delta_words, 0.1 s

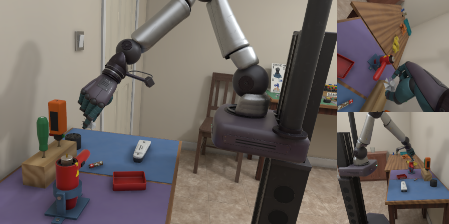R -204 265 727, -43 89 11, -12 7 -99, 24, tips 15 20 124, 14 74 125, 6 45 62, -10 42 56, -22 42 51. Base. Camera 463, 3 29 96, 100 -9 0

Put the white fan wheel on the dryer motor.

R left 13 up 19 near 74 tipnear 5 ccw 2 tipright 13 close 15t500513498i502488498m500499501r500500500l500500500 B500500500
